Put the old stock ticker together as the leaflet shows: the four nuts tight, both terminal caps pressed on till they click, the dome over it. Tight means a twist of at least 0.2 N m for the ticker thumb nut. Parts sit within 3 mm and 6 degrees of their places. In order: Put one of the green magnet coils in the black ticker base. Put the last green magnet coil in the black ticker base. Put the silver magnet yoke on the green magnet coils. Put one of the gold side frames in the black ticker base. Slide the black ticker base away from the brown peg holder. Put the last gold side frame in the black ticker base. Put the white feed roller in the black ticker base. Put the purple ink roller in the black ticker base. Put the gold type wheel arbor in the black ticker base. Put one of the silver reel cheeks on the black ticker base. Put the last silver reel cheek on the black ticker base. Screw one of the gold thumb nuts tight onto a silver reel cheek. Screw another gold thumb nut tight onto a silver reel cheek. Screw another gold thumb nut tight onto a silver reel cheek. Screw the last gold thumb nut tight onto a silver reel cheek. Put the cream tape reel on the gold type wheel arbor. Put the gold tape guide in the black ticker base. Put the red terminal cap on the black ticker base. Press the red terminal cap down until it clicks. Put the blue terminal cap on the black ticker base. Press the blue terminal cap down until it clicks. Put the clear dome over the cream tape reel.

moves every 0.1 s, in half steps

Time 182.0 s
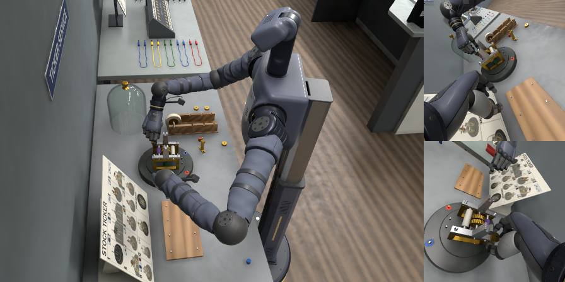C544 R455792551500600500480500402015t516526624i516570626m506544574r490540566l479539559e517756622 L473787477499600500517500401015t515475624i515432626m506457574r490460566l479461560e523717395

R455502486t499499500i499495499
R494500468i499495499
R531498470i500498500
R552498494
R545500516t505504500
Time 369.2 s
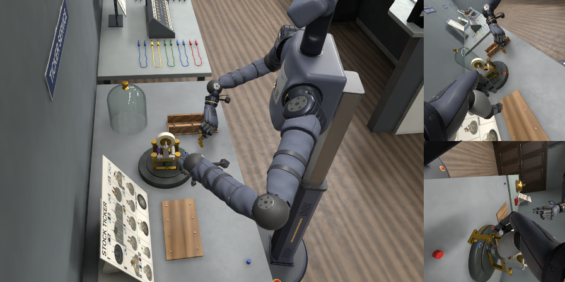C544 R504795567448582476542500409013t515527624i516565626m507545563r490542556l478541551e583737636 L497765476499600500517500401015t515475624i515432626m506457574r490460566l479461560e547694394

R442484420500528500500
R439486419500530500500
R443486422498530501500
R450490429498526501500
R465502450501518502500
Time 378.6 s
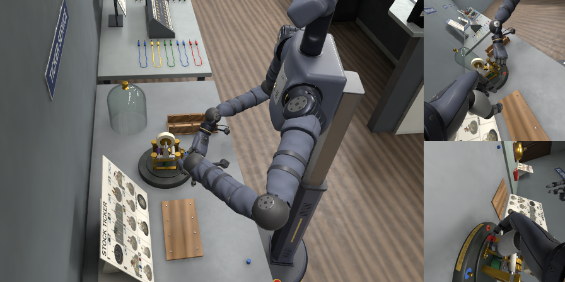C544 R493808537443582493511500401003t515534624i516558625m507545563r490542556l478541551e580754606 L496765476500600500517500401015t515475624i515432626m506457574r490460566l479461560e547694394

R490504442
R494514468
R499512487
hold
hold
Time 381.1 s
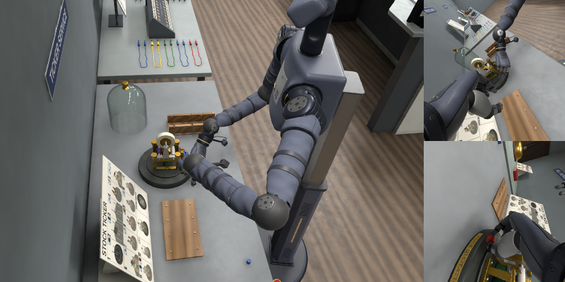C544 R491815529441580491512498401014t515527624i515566625m507546565r490541558l478541553e577756600 L496765476500600500517500401015t515475624i515432626m506457574r490460566l479461560e547694394

Ri500503500m500497506r500499505l501497504
Rm500498506l501499504
R500496500m500500505r500500502l501499504
R500484500r500500502
R501474502r500500502l500500502
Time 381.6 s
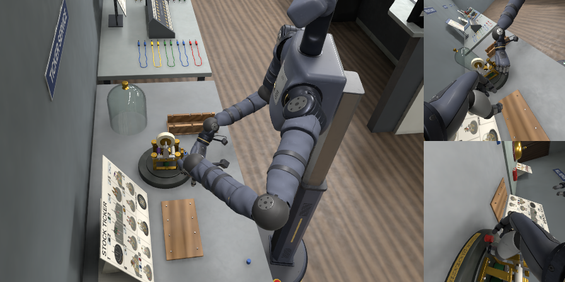C544 R491813529441580491512498401016t515525624i515568625m507544573r490540564l479539559e577756600 L496765476500600500517500401015t515475624i515432626m506457574r490460566l479461560e547694394

R501474508m499500501r500500502
R502478516r500500502
R502488525m500500501
R500498528e509496516
R502508521e506498509
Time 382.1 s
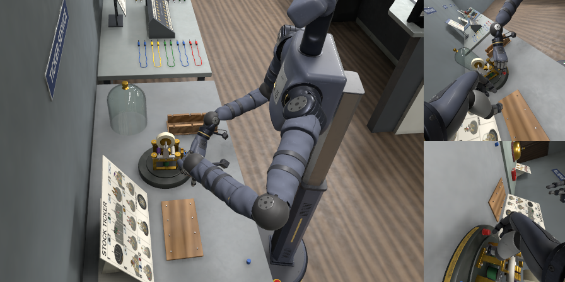C544 R492809534441580491512498401015t515525624i515568625m506544574r490540566l479539559e579755604 L496765476500600500517500401015t515475624i515432626m506457574r490460566l479461560e547694394

R502514510
R499514503
R500512500
R501514502
R501516502i500501500
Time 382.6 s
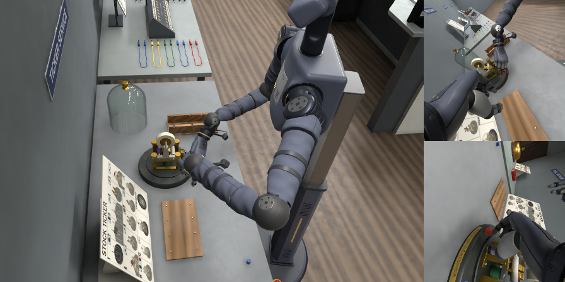C544 R492811535441580491512497401015t515525624i515567625m507544574r490540566l479539560e579754605 L497765476499600500517500401015t515475624i515432626m506457574r490460566l479461560e547694394

R501518502
R499520503
Ri500502501
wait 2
R500518504i501503501 L496498500
R499512503i501504502 L497488499
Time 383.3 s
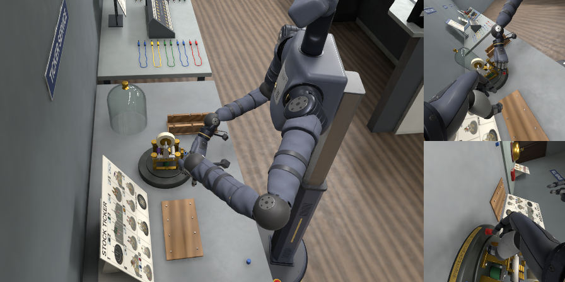C544 R492811534440579490512496401015t515525624i515567625m507544574r490540566l479539560e579754605 L497765476499600500517500401015t515475624i515432626m506457574r490460566l479461560e547694394

R501504502 L500482496498496501500
R501494502 L514498486494486502500
R500486500 L529518475491476506500
R499472498i500501500 L540530471490470506500
R502460499t500497500i499502499 L544532470490468506500
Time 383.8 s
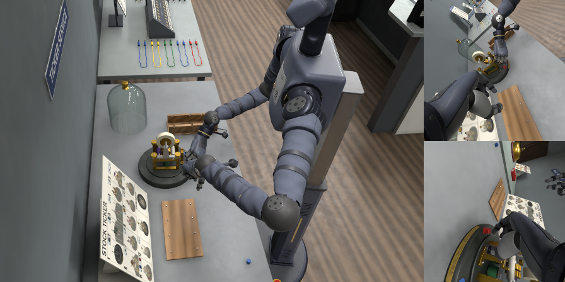C544 R491809535441580491512498401017t515525624i516570627m507544574r490540566l479539560e579754605 L501766472497600495530496405015t515475624i515432626m506457574r490460566l479461560e554691391

R502440499t500495500i499503499 L542532470488468507500
R500420500e503498503 L540534471488468507500
R498404501e499500503 L537534470488466509500
R498398501e489498504 L539534467488466509500
R495394504500504500500e480498504 L539534469488468507500
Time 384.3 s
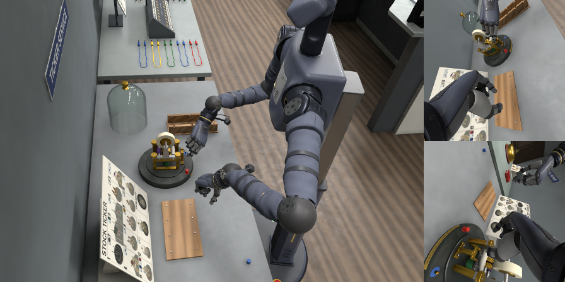C544 R492788535441580491512498401023t514521624i515573626m507544574r490540566l479539560e579754607 L512775463494598482558489419015t515475624i515432626m506457574r490460566l479461560e562688388

R487396512499508498500e472498500 L539534469488468507500
R473410524495516493500e468498496 L539534469488466507500
R458428536493526492500 L537534470488466507500
R451454543490532491500 L537534470488468509500
R448476547490534491500 L537534470488468509500
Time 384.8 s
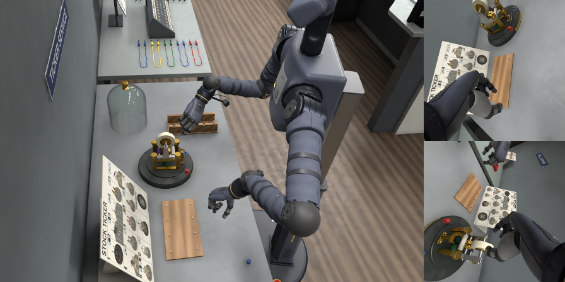C544 R485764541444582497496494400023t514520624i515573626m507544574r490540566l479539560e571753606 L523784454495595470581486443015t515475624i515432626m506457574r490460566l479461560e565692388

R448486549490534491500 L537534470488466507500
R448490549490534491500 L539534467486466508500
R448492547490534491500e481502480 L539534469486468508500
R448492547492534490500e478502478 L539534469488468507500
R448492549492534490500e475500480 L539534467487468505500
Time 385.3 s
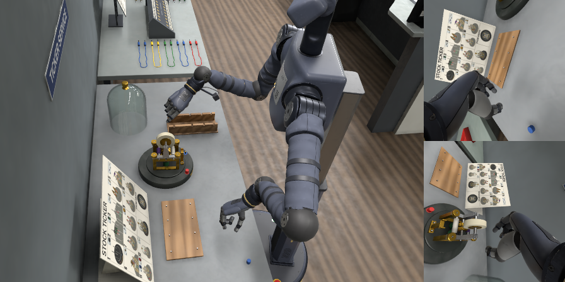C544 R470761556453588506460485409023t514520624i515573626m507544574r490540566l479539560e566753602 L535794444500591458596489476015t515475624i515432626m506457574r490460566l479461560e567702391

R447492549491534493500 L539534467487468505500
R448492547491532493500 L537534470488466507500
R448490549492532490500e464488502 L537534470488466507500
R448490549492534490500e460482514 L537536470488468507500
R447492549490534491500 L537536470488468507500
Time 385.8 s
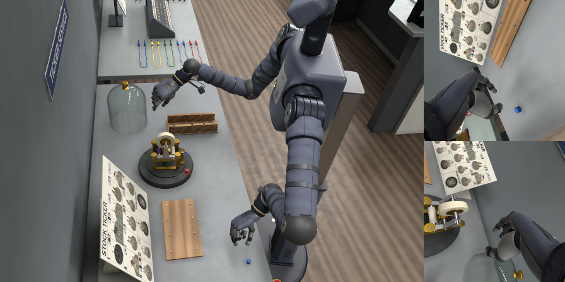C544 R457759569463592511435483426023t514520624i515573626m507544574r490540566l479539560e556751601 L545803435508586450600493505015t515475624i515432626m506457574r490460566l479461560e570713395

R447492549491534493500 L537536470487470505500
R448492549491534493500e460482501 L534538471489472504500
R448490549490534491500e457476515 L520540481493482505500e501530519
R447490549492534490500e455474507 L508536493496492501500
R447492551492534490500 L502522499
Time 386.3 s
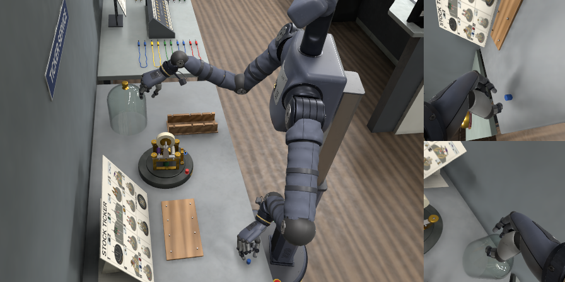C544 R441757584477596512412484455023t514520624i515573626m507544574r490540566l479539560e544745602 L553814428516582445596500528015t515475624i515432626m506457574r490460566l479461560e572722400

R447492549490534491500
R448492549491534493500e454466508
R448490549491534493500e454462514
R449490551493534492500
R447492551492532490500
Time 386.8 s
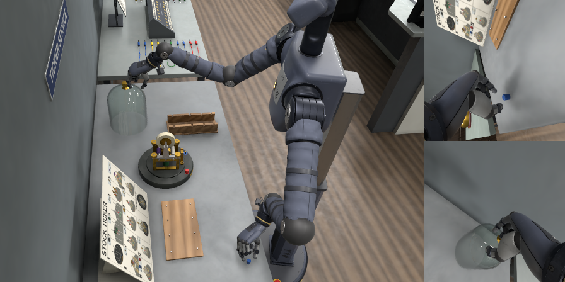C544 R427755598489599509401490487023t514520624i515573626m507544574r490540566l479539560e531735602 L553815428516582445596500528015t515475624i515432626m506457574r490460566l479461560e572722400

R447492551490532491500
R448490547491534493500e449442503
R453492545493532492500e452438510
R459492542493526494500e457440506
R471494531494520496500
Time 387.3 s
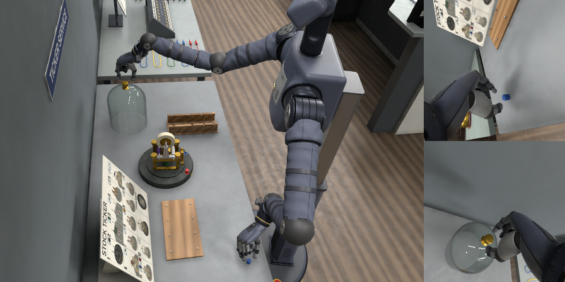C544 R414753610499600501402499517023t514520624i515573626m507544574r490540566l479539560e517719602 L553815428516582445596500528015t515475624i515432626m506457574r490460566l479461560e572722400

R481496518497512497500
R492498507500506500500
R498498501
hold
hold
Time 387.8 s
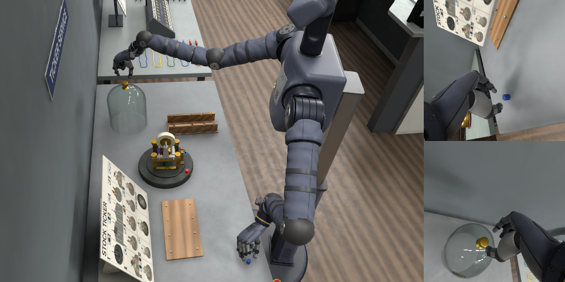C544 R412752613500600500403500523023t514520624i515573626m507544574r490540566l479539560e515715602 L553815428517582445596500528015t515475624i515432626m506457574r490460566l479461560e572722400

L501516502
L503532501500498500500
L503534501
R500500500 L503526501
L500514500
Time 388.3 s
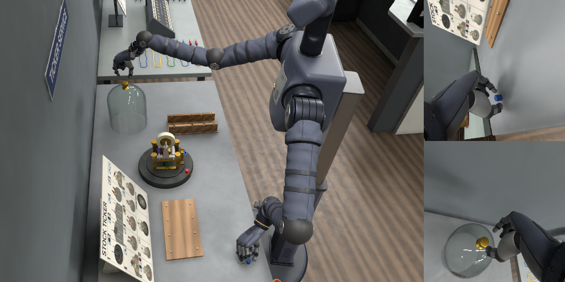C544 R412752613500600500403500523023t514520624i515573626m507544574r490540566l479539560e515715602 L554821428517582445596500529015t515475624i515432626m506457574r490460566l479461560e573726403

L500504500
hold
Lt500496500i500506500
Lt500495500
Lt500495500i500507500
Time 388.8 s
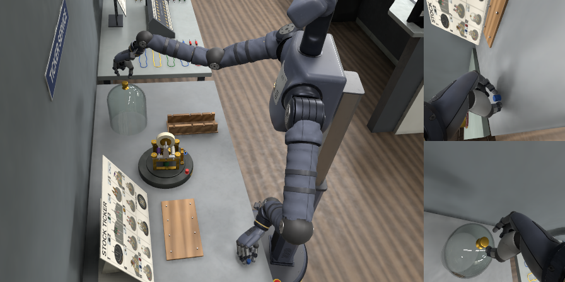C544 R412752613500600500403500523023t514520624i515573626m507544574r490540566l479539560e515715602 L554822428517582445596500529009t515471624i515437626m506457574r490460566l479461560e573726403

Lt500496500i500507500
Lt500496500i501506500
Lt500496500
Lt500498499i501505498
Lt501494498i501509497m500500498r500500499l500500498
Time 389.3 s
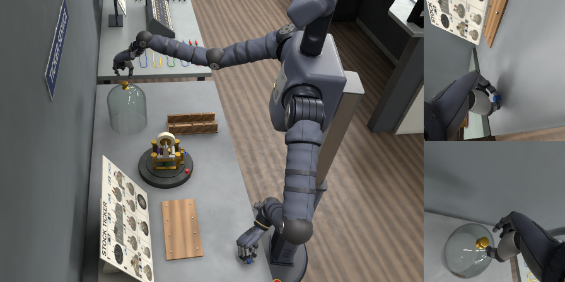C544 R412752613500600500403500523023t514520624i515573626m507544574r490540566l479539560e515715602 L554822428517582445596500529004t515469625i516442626m506456574r490460566l479461560e573726403

Lt501489496i502513495m500500497r500500497l501500497
Lt502487496m500500497
Lm500500497r500500497l501499497
Lm500500497r500500497
Lt501489497m500500497l500500498
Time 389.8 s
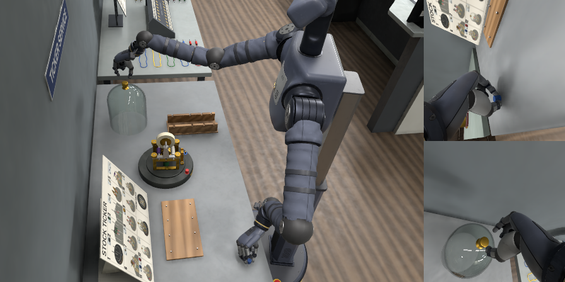C544 R412752613500600500403500523023t514520624i515573626m507544574r490540566l479539560e515715602 L554822428517582445596500529003t515468624i516443625m507456569r490460561l479460555e573726403

Lm500500497r500500497l500500498
hold
Lm500500497r500499497l500499498
hold
L500498500t502488497m500500497l500499498
L500484500m500500497r499499498
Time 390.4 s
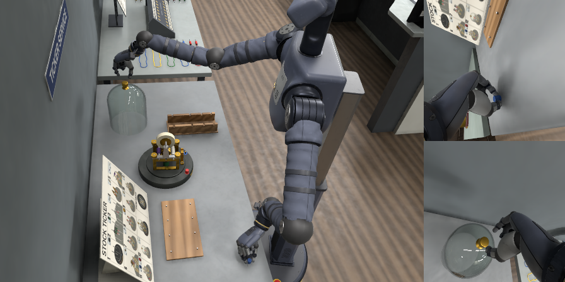C544 R412752613500600500403500523023t514520624i515573626m507544574r490540566l479539560e515715602 L553821428517582445596500529003t515468624i516443625m507456565r490459557l478459552e573726403

L498468505500502500500
L489464526501510502500
L477468550501520502500m500499499r500498499l500499499
L465480574500528500500
L458490588499532498500e474534532
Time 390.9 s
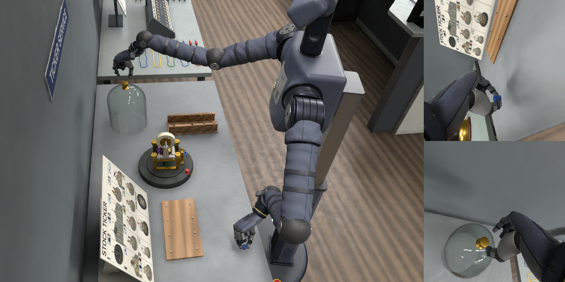C544 R412752613500600500403500523023t514520624i515573626m507544574r490540566l479539560e515715602 L547814441507582443599500513004t515468624i516443625m507455562r490457556l478458551e571727404

L456494593500534500500e469538536
L456496593500536500500e472536537
L457496593500536500500e472532537
L457494591500536500500e470528538
L457494591501536502500e467526537
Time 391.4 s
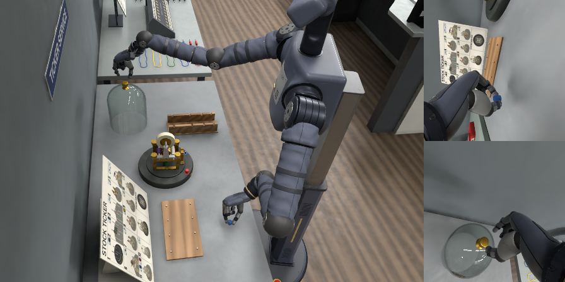C544 R412752613500600500403500523023t514520624i515573626m507544574r490540566l479539560e515715602 L534812467488582443598500479004t515468624i516443625m507455562r490457556l478458551e563736414

L457496591501536502500e464524538
L455496591500536500500
L457494591502536499500
L457494591502534499500
L456494589500534500500e454510542
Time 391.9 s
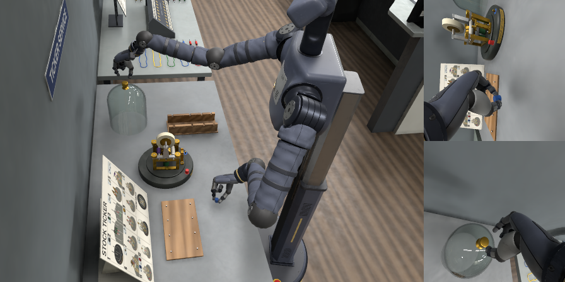C544 R412752613500600500403500523023t514520624i515573626m507544574r490540566l479539560e515715602 L522811492470582451585500448004t515468624i516443625m507455562r490457556l478458551e553742426

L456494589500536500500e451506543
L456494589502536499500e454504542
L455494591502536499500e454500542
L456494589502536499500e453498545
L456494589502536499500e453494545
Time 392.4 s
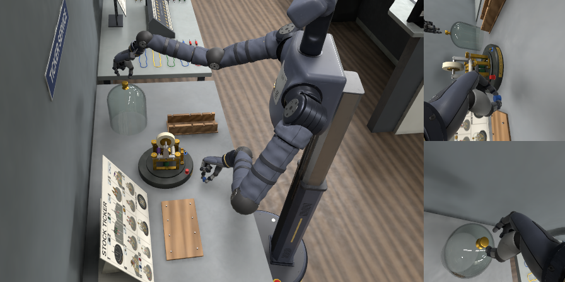C544 R412752613500600500403500523023t514520624i515573626m507544574r490540566l479539560e515715602 L509810518455582464562499422004t515468624i516443625m507455562r490457556l478458551e540743438

L456494589502536499500e452490547
L456494589502534499500e453488549
L454496590500534500500e454484551
L454494590500536500500e453480554
L455494587502536499500e453476554
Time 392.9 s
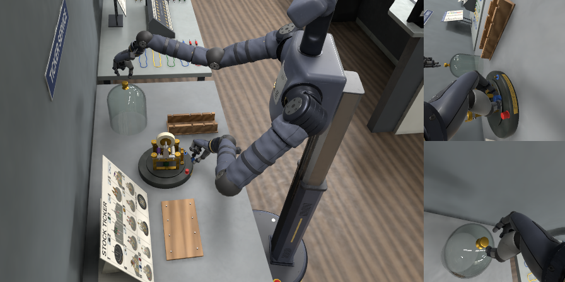C544 R412752613500600500403500523023t514520624i515573626m507544574r490540566l479539560e515715602 L497808541446581478536499407004t515468624i516443625m507455562r490457556l478458551e527739453

L456494584502534499500
L458496579502532499500
L471508557502524499500
L484518530502514499500
L494514511
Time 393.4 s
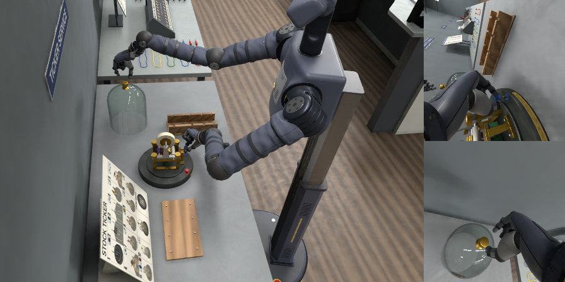C544 R412752613500600500403500523023t514520624i515573626m507544574r490540566l479539560e515715602 L488810559443582493512500401004t515468624i516443625m507455562r490457556l478458551e520735466

hold
Li502510497
hold
hold
L500504500499500503500
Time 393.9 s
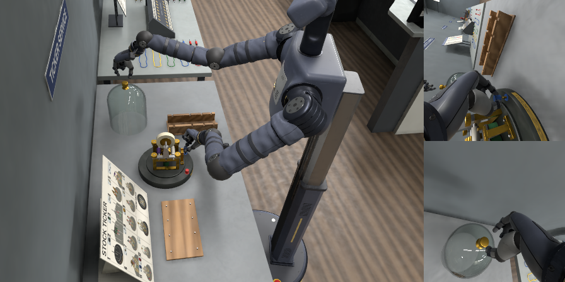C544 R412752613500600500403500523023t514520624i515573626m507544574r490540566l479539560e515715602 L488810559443582493512500401003t515467624i517442626m507455562r490457556l478458551e520735466

L502510499500500506500i501512496
L502512499
L502512499501500502500
L500510500
L500510500
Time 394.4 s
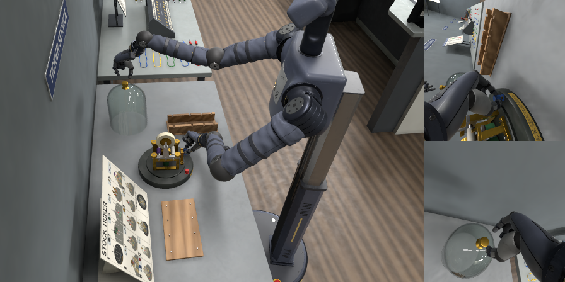C544 R412752613500600500403500523023t514520624i515573626m507544574r490540566l479539560e515715602 L488813559440580493512501401003t515467624i516443626m507455562r490457556l478458551e522737467

L500510500
L500508500
hold
hold
Lt501491497i501509497
Lt501496499i501504499
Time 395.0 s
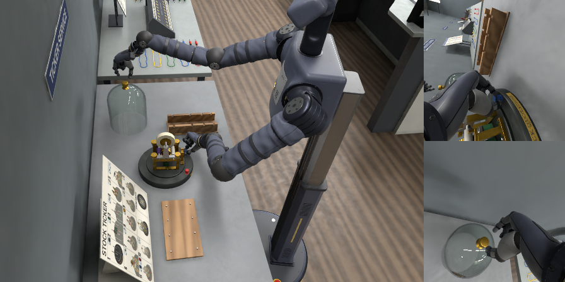C544 R412752613500600500403500523023t514520624i515573626m507544574r490540566l479539560e515715602 L488815559440580493512501401004t515468624i516443626m507455562r490457556l478458551e523738467

Lt500501500i500499500
Lt500502500i500498500
Lt500503500i499497500
Lt500504500i499496500
Lt500507500i499490500m500500502r500501502l500501501
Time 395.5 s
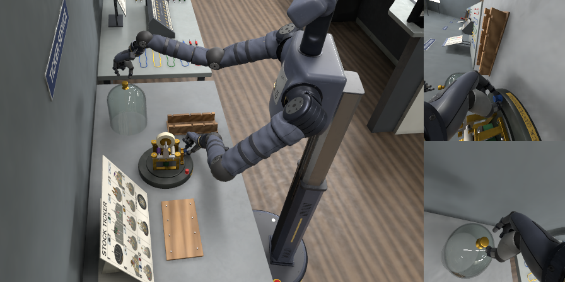C544 R412752613500600500403500523023t514520624i515573626m507544574r490540566l479539560e515715602 L488815559440580493512501401009t515471624i515439626m507455562r490457556l478458551e523738467

Lt500504500m500501507r500502506l501502505
Lt500501500i500495499m500501505r500502504l500502504
Lm500501507r500501507l501502506
L502498499m499500505r500501505
L500488500m499500505r500501505l501500504
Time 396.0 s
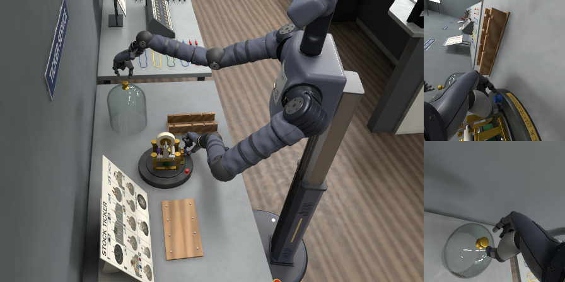C544 R412752613500600500403500523023t514520624i515573626m507544574r490540566l479539560e515715602 L488815559440580493512501401015t515475624i515432625m507457571r490459564l479461557e523738467

L499474498r500500502l500500502
L501472493m500500502r500500501e483484485
L505476485
L506486476
L505496470
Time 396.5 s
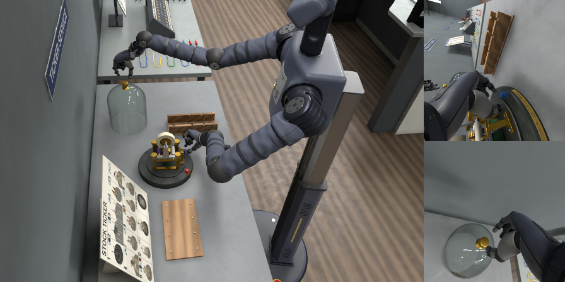C544 R412752613500600500403500523023t514520624i515573626m507544574r490540566l479539560e515715602 L488809557440580494512501401015t515475624i515431625m506457574r490460566l478461559e520735463

L506506476
L504512488
L501514497
L500512500
L500512500
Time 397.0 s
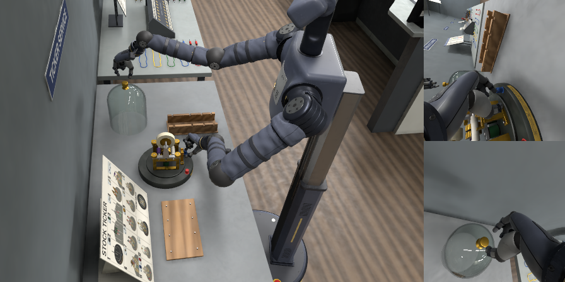C544 R412752613500600500403500523023t514520624i515573626m507544574r490540566l479539560e515715602 L489811553440580494512501401015t515475624i515432625m506457574r490460566l478461559e522736460

L501514497i500499501
L501516497
L499518498i500498501
L501518497497500499500i500497501
L500518496
